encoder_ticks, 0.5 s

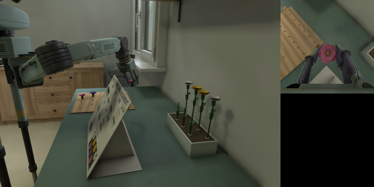R joints 62 107 -78 113 -72 66 7, 734 71 207, 32 35 -88, 74 -67 0, 48. Torso joints 613. Base. Camera 566 -929 465, 20 93 -31, 98 -21 2
2749,3271,1164,3333,1224,2802,2125,48,613,0,0,2048

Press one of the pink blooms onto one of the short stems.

2790,3263,1129,3205,1208,2813,2096,39,612,0,0,2048
